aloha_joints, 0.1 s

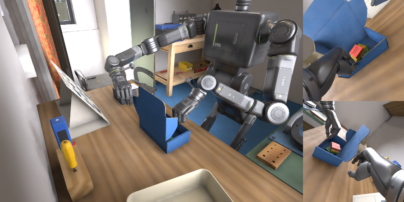R joints 66 29 -68 49 125 -67 -83, 578 -130 123, 3 34 -94, 10 93 34, 14, tips 15 26 125, 15 67 126, 7 44 74, -10 40 66, -21 39 60. L joints 20 20 -43 115 2 -82 40, 430 71 59, 7 -1 -100, -99 13 -7, 0, tips 16 -43 124, 17 -54 125, 6 -44 70, -10 -40 62, -21 -39 56. Torso joints 370. Base. Camera 897 515 553, -50 -70 -51, -82 58 0
[0.348, 0.341, -0.748, 2.000, 0.042, -1.439, 0.701, 0.00, 0.016, -0.043, 0.124, 0.017, -0.054, 0.125, 0.006, -0.044, 0.070, -0.010, -0.040, 0.062, -0.021, -0.039, 0.056, 1.145, 0.504, -1.181, 0.853, 2.174, -1.168, -1.447, 0.15, 0.015, 0.026, 0.125, 0.015, 0.067, 0.126, 0.007, 0.044, 0.074, -0.010, 0.040, 0.066, -0.021, 0.039, 0.060, 0.370, 0.000, 0.000, 0.000]

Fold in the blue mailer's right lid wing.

[0.348, 0.341, -0.748, 1.997, 0.044, -1.436, 0.700, 0.00, 0.022, -0.083, 0.097, 0.025, -0.013, 0.096, 0.006, -0.044, 0.067, -0.010, -0.040, 0.059, -0.021, -0.039, 0.054, 1.150, 0.509, -1.219, 0.883, 2.197, -1.131, -1.436, 0.15, 0.015, 0.026, 0.124, 0.015, 0.068, 0.126, 0.007, 0.044, 0.073, -0.010, 0.040, 0.066, -0.021, 0.039, 0.060, 0.371, 0.000, 0.000, 0.000]
